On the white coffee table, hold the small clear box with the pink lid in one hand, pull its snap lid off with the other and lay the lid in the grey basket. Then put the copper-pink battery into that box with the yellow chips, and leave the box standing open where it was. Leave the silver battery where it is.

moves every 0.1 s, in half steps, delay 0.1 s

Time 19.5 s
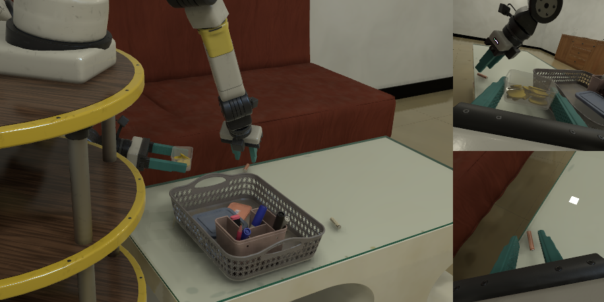C525 R526683629517581557596500471038e487550561 L484666588599514503503500400080e376580574

R503530512500500500500
R501524506
R499512503
hold
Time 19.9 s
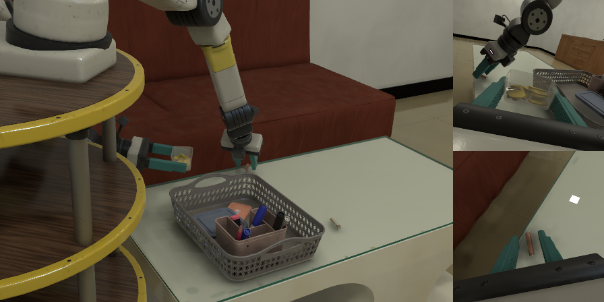C525 R527689632517581556596500471038e488557557 L484666588599514503503500400080e376580574

hold
R499498498500500500462
hold
hold
hold
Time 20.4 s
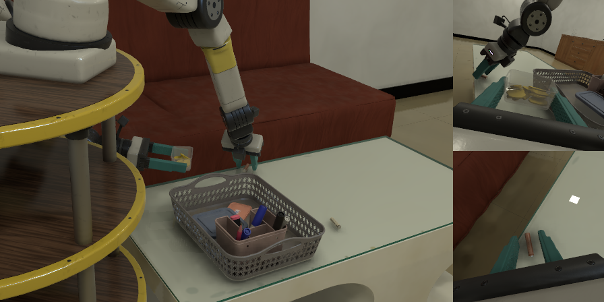C525 R527689632517581556596500471030e488558557 L484666588599514503503500400080e376580574

hold
hold
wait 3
R496496498
hold
